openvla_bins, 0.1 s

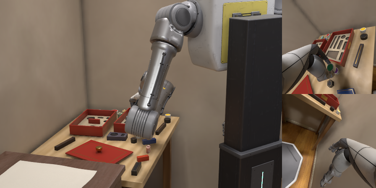R 471 199 1931, 13 97 21, -76 -4 65, 104, tips 9 -10 133, 25 112 135, 7 113 135, -11 113 131. L 1 111 1799, 3 96 28, 56 22 -80, 14, tips 15 -29 134, 16 -70 135, 7 -48 68, -11 -45 61. Base. Camera 1519, -2 -96 -29

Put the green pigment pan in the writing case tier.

128 128 128 128 128 128 255 128 128 128 128 128 128 128 128 128 128 128 128 107 127 133 125 129 127 0 128 128 128 128 128 128 128 128 128 127 127 127 128 128 128
